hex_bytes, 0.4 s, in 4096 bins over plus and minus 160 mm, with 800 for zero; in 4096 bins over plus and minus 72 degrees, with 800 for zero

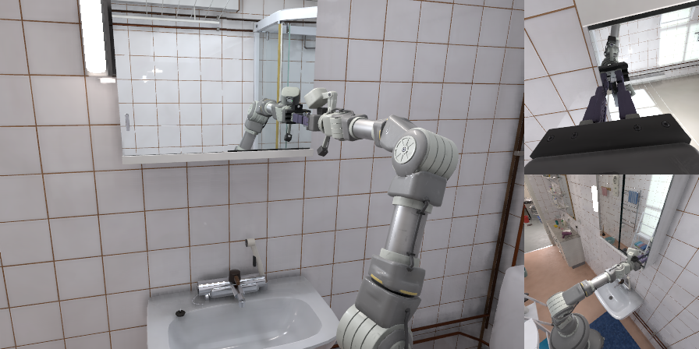R 165 117 1244, -29 3 96, -96 0 -29, 24. Camera 784, 0 24 97, 100 -2 0

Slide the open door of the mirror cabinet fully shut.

8027D67FF800800800BFC
